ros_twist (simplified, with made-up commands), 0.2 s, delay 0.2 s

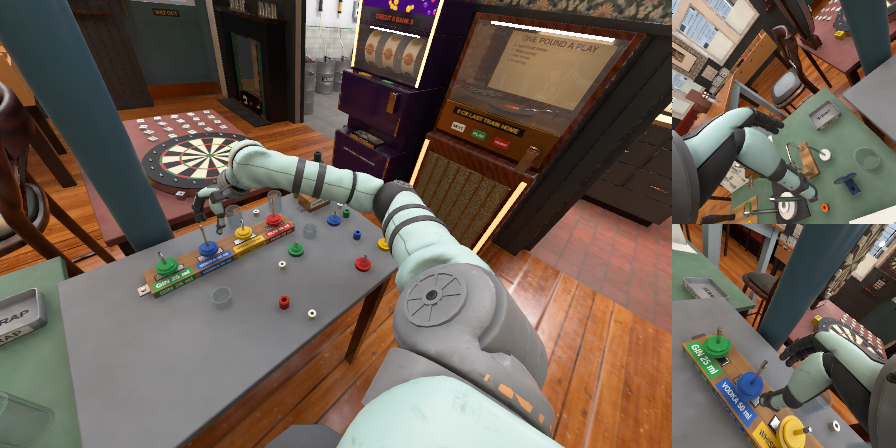R 575 -252 103, -2 29 -96, 99 10 1, 51, tips 12 7 105, 17 71 105, 3 71 105. L 516 205 284, 0 0 -100, -100 0 0, 81, tips 13 10 103, 18 -89 104, 3 -90 105. Base. Head -52 37. Camera 118 -69 515, 40 -63 -67, -78 -61 11

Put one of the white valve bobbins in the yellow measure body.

right_twist: {linear: {x: 0.067, y: -0.224, z: -0.020}, angular: {x: -0.40, y: -0.07, z: 0.27}}
right_gripper: {position: 0.051}
right_thumb: {thumb_x: 0.000, thumb_y: 0.000, thumb_z: 0.000}
right_index: {index_x: 0.000, index_y: 0.000, index_z: 0.000}
right_middle: {middle_x: 0.000, middle_y: 0.000, middle_z: 0.000}
left_twist: {linear: {x: 0.000, y: 0.000, z: 0.000}, angular: {x: 0.00, y: 0.00, z: 0.00}}
left_gripper: {position: 0.081}
left_thumb: {thumb_x: 0.000, thumb_y: 0.000, thumb_z: 0.000}
left_index: {index_x: 0.000, index_y: 0.000, index_z: 0.000}
left_middle: {middle_x: 0.000, middle_y: 0.000, middle_z: 0.000}
cmd_vel: {linear: {x: 0.000, y: 0.000}, angular: {z: 0.00}}
head: {pan: 0.00, tilt: 0.00}
